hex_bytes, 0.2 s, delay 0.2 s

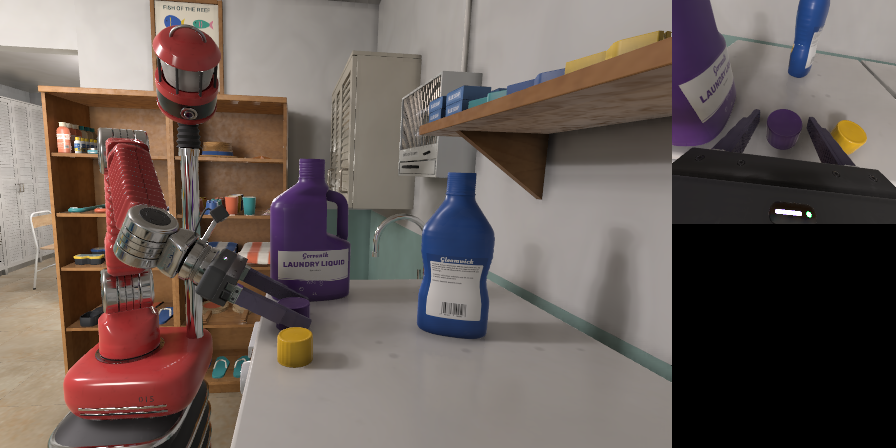R -54 237 591, 87 47 11, 12 0 -99, 88. Camera 1360, 0 14 99, 100 -3 0

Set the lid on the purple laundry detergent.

800800800800800800A04
